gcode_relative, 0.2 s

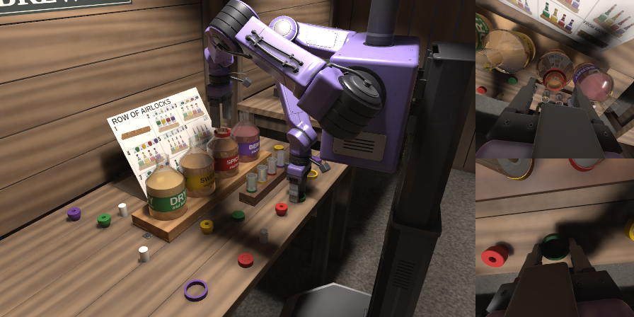R 229 -61 15, 0 0 -100, -9 -100 0, 54. L 507 -65 236, 0 0 -100, 4 -100 0, 74. Base. Camera -14 917 671, 38 -80 -46, -91 -42 -1

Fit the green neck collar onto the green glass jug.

T1 G91 G1 X0.7 Y-0.5 Z5.2 A0.0 B0.0 C0.0 S44.0
T2 G91 G1 X0.3 Y7.1 Z5.9
